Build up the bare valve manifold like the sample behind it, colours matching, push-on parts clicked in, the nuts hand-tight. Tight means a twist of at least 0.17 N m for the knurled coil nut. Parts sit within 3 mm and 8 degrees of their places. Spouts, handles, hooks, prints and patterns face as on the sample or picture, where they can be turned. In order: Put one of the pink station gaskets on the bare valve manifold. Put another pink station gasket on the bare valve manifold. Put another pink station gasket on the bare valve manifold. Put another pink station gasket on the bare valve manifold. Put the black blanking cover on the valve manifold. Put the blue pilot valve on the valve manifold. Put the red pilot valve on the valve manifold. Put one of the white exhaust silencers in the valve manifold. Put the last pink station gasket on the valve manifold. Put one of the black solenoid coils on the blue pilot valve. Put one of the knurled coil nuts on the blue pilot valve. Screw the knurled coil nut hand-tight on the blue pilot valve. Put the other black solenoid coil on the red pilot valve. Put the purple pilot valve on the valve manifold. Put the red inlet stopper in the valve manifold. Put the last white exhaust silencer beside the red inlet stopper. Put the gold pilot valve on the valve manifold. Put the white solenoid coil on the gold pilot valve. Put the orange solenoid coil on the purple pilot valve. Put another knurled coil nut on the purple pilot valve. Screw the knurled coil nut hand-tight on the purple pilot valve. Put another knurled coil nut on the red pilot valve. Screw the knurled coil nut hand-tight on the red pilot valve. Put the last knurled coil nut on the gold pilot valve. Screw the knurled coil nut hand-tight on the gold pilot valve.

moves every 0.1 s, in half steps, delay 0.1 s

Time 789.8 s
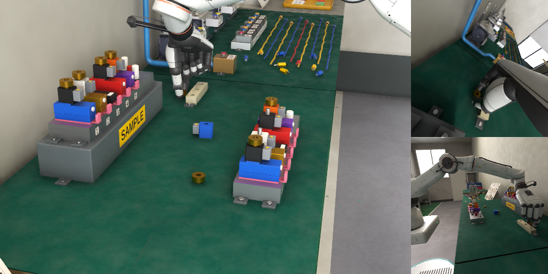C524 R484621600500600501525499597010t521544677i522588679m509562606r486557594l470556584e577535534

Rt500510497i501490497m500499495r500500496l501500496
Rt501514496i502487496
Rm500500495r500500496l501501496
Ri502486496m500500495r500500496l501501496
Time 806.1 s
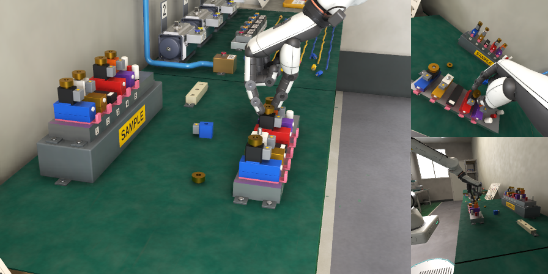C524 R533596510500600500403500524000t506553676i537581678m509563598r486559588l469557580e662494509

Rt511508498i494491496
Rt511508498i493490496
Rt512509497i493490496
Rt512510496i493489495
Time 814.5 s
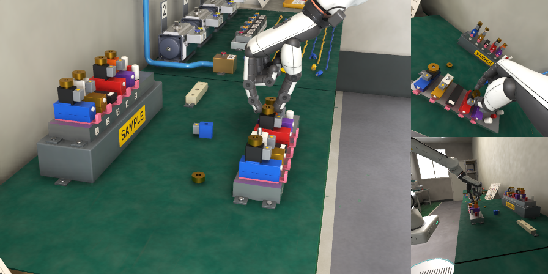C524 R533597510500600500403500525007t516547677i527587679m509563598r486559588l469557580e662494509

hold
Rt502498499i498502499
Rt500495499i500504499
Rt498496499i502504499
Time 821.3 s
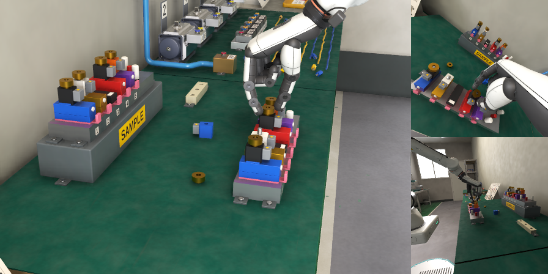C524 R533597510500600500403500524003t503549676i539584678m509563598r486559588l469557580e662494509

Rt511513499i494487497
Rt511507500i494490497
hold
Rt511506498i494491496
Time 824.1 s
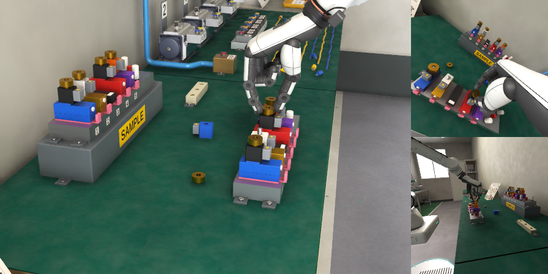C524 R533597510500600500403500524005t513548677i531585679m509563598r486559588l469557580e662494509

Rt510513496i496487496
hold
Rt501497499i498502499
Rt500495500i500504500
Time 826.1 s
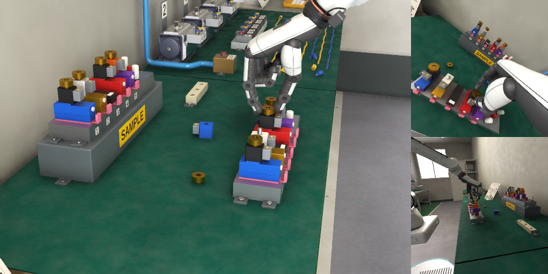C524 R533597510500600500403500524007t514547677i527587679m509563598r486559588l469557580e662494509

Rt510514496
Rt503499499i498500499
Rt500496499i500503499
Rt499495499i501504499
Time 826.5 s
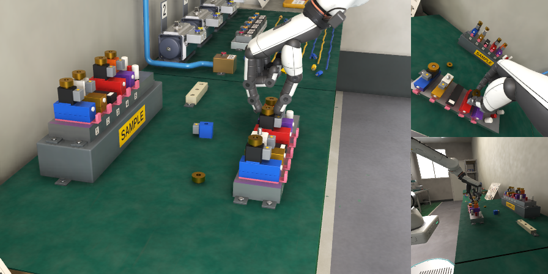C524 R533597510500600500403500525009t522545676i522589679m510563598r486559588l469557580e662494509

Rt494497500i505502500
Rt487501500i511498500
Rt483506500i515494500
Rt486509500i514491500
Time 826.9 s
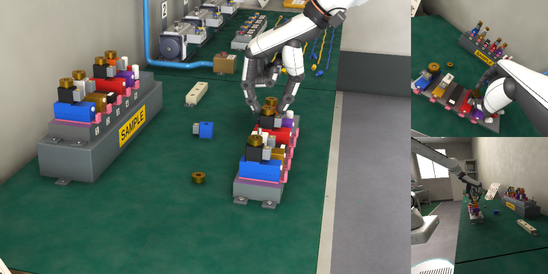C524 R533597510500600500403500524013t513543676i530591678m509563598r486559588l469557580e662494509

Rt494510500i506491499
Rt504511499i498489498
Rt510513499i493487497
Rt512508500
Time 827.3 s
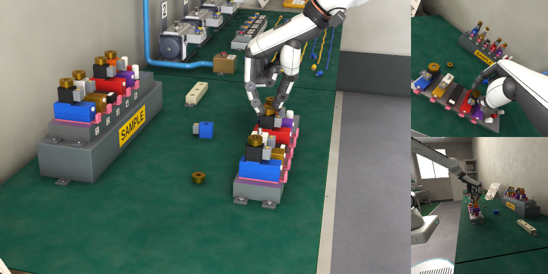C524 R533597510500600500403500525000t505554676i538581678m509563598r486559588l469557580e662494509

Ri495491497
Rt512507499i495491497
Rt512507498i494491496
Rt513508497i493491496
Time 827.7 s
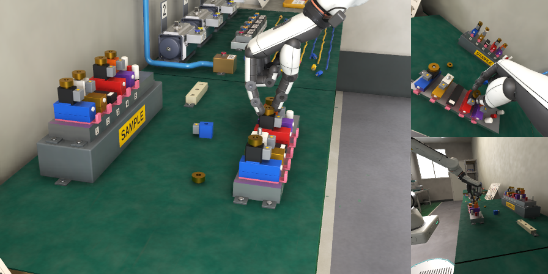C524 R533597510500600500403500524000t507553677i536582679m509563598r486559588l469557580e662494509

Rt514509496i493490495
Rt514510496i493489495
Rt515511496i494489495
Ri495488496
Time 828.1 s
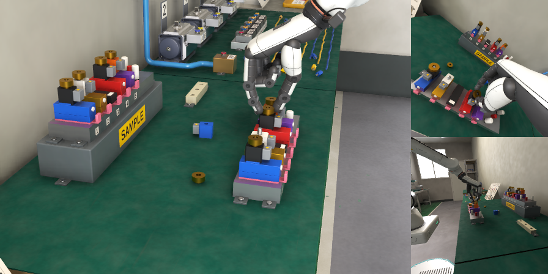C524 R533597509500600500403500524005t511548676i527586678m509563598r486559588l469557580e662494509

Rt511512497
Rt510506498i499493498
R502498503t509497500i499502499
Rt509494501i499505500
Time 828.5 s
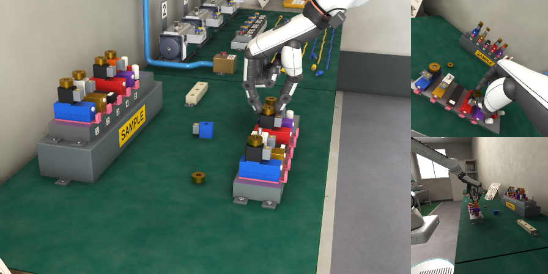C524 R533597509500600500403500524007t513547675i523587678m509563598r486559588l469557580e662494509

hold
hold
hold
hold
hold
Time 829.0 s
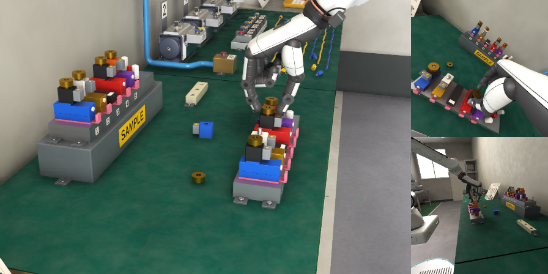C524 R533597510500600500403500525014t522541676i522591678m510563598r486559588l469557580e662494509

Ri499501500m499500503r500499502l500499502
Rr500497505l501498504
Rt500501500i500499500m499499506r500498505l501498504
Rt500505500i500495500m500499505l501499503
R499500503
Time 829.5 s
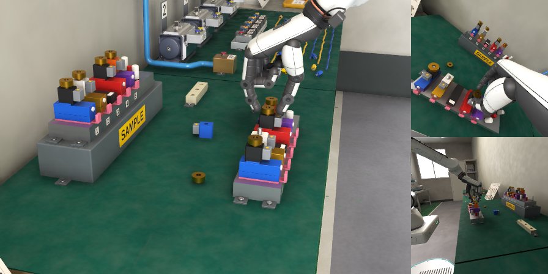C524 R533597510500600500403500525014t522542676i522592678m509562603r486557593l470555584e662494509

Rt500504500i500494500
Rt500505499i501493498l500500499
Rt501516495i502484495m500500496r500501496l500501497
Rt502526491i504475490r500500496l501501496
Rt502527490i504474490m500500495r500500496l501501496
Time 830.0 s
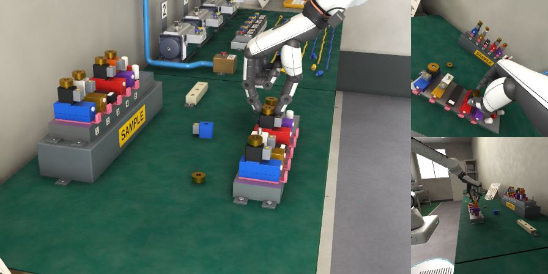C524 R533597510500600500403500524009t522544677i522587678m509562605r486557593l470555584e662494509

Rt502527491i504474490m500500495r499500496l501501496
R502498503500502500500r499500496
R501502502500510500500t503527491m500500496r500501496l501501497
R500506500500516500500m500500496r500501496l500501497
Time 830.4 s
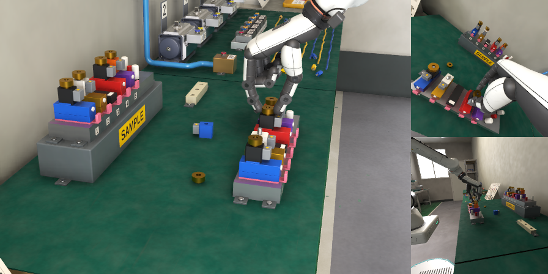C524 R533597510500600500403500525008t521545676i522587678m509562599r486557587l470557578e662494509

R501506502500518500500
R501504502500520500500m500500496r500501496l500501497
R501504502500520500500m500500496l500501497
R502504503502520499500
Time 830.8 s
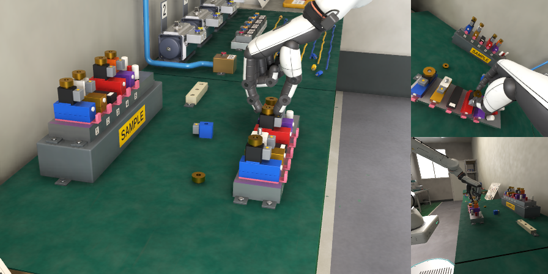C524 R533597510499600500407499537008t519545676i522586678m509562594r486558583l469558575e661494509

R502504503502520499500t506527491m500501496r499502498l500501498
R502504503500520500500
R502504503500518500500
R504504502499518498500t508528491i504475491m500501499r500501499
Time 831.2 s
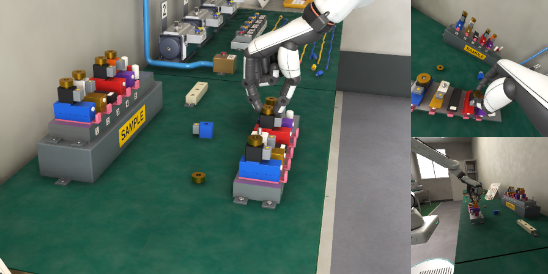C524 R532597510499600500412499548008t518545676i522586678m509563590r486560580l469559573e659494510

R504504502501520497500
R502504503502520499500
R504504502500520500500t510527491
R504504502500520500500
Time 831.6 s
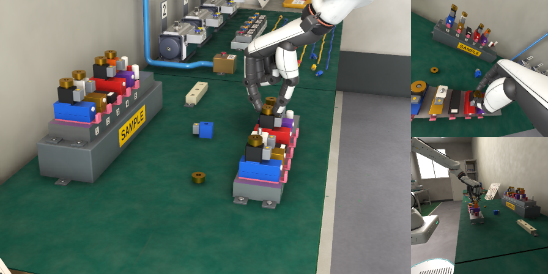C524 R532597510499600500420499560008t517546676i522586678m509564589r486561579l469560572e656493510

R504504502502520499500t512527491
R504504502502520499500
R504504502499520498500
R504504502499518498500t514527491
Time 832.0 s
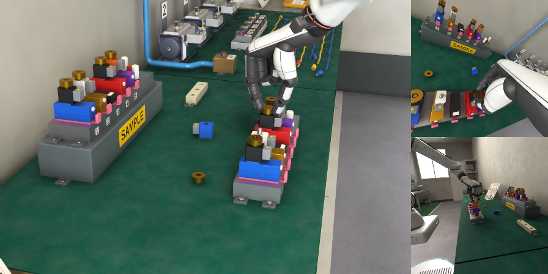C524 R532597510498600501430498571007t515546676i522586678m509564589r486561579l469560572e653493510

R503504501500512500500
R501498502500496500500
Rt516527491i504477492
R501500502
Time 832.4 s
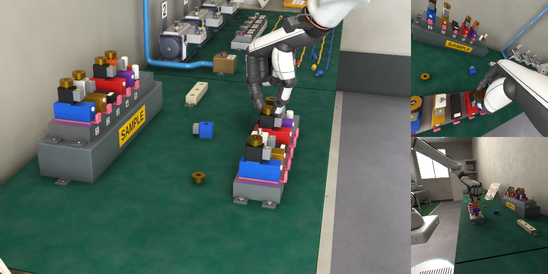C524 R532597510498600501433498575007t515546676i522585678m509564588r486561579l469560572e652493510

hold
hold
R501498502t509516496i501487496
Rt501501500i500499500
Rt500499500i500501500
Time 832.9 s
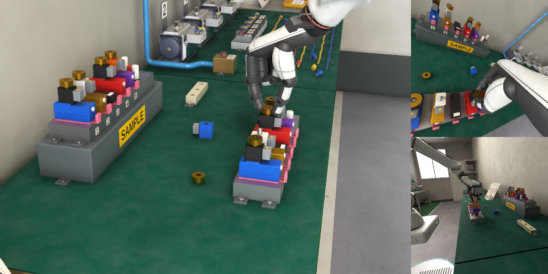C524 R532597510498600501432498574008t516546676i523585678m509564588r486561579l469560572e652493510

R501498502t501498500i500501500
Rt501498500i499502500
Rt501498500i499502500
Rt502495500i499506500m500500503r500498503l500499502
R500498500t503496501m500498510r500497509l501497508
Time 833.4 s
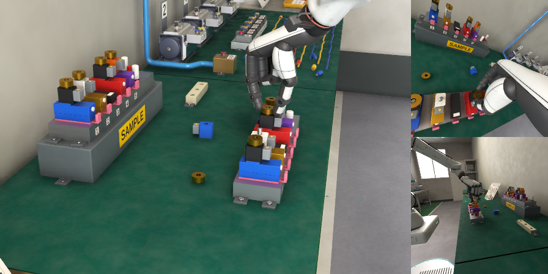C524 R532597510498600501433499574012t516543676i523588678m509564589r486561579l469560572e652493510

Rt504497501i499504500m500499507r500499507l501498505
Rm499498510r500499504l502496505
Rt502500500m499499507r500500503l501498504
Rm499500507l501498504
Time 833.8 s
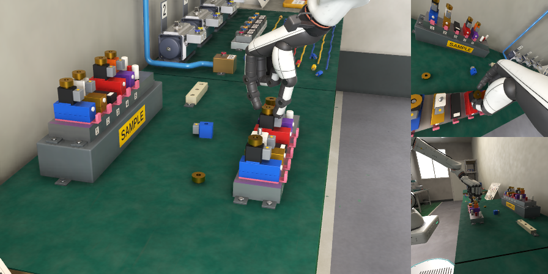C524 R532597510498600501433499574019t520538677i522594678m509562597r486558587l469557578e652493510

Rt501500500m500500503r500500503
R502500503m500501503r500500503l500500502
Rm500500502r500500503l500500502
R501498502r500500503l500501502
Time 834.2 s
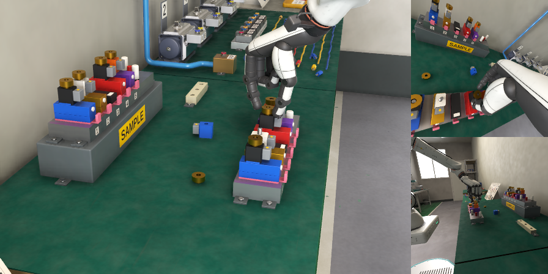C524 R532597510498600501433498574018t521539677i522594678m509561604r486558591l470554582e652493510

Rr500499502
hold
R499492498500498500500t501495500i500505500
R495480496500496500500t501491500i500509500
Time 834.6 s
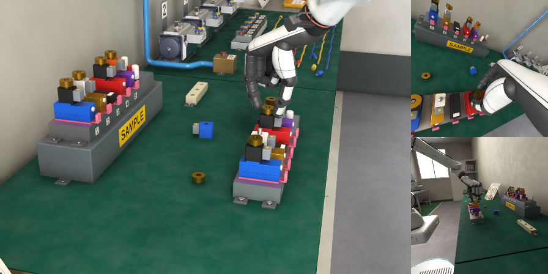C524 R532597510498600501433499574018t521538677i522594678m509561605r486557594l470555584e652493510

R481470484500492500500t500492500
R460468466500482500500
R444478452500474500500
R436488446500468500500
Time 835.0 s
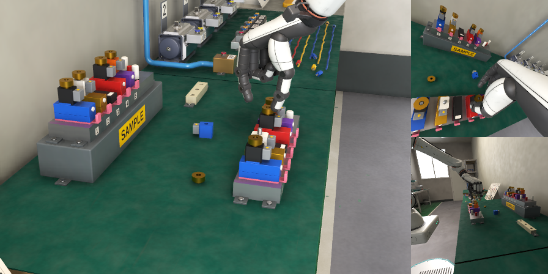C524 R528591506499600501428498569031t521530677i522603678m509562605r486557594l470555584e651493509

R435496444498466501500
R435500444498464501500
R435506444498464501500
R432514443498464501500
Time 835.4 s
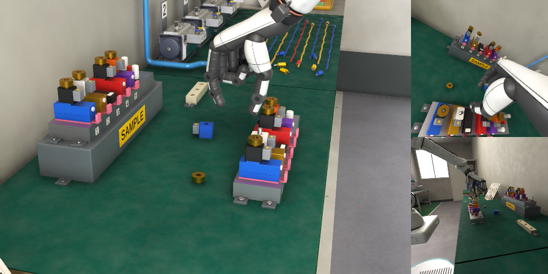C524 R514590494500600501413499549031t521530677i522603678m509562605r486557594l470555584e640493507

R438536449497470502500
R449564456497476502500
R467580469498484504500
R482580483498492504500
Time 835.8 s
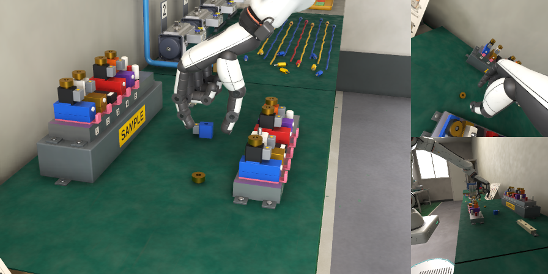C524 R500598482501600501404501528031t521530677i522603678m509562605r486557594l470555584e626496503

R494568494
R500548500
R503526501
R503508501
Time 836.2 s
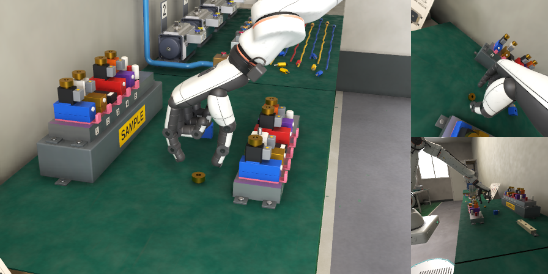C524 R497613480500600501403500524031t521530677i522603678m509562605r486557594l470555584e618499501

hold
R502498503500498500500
hold
hold
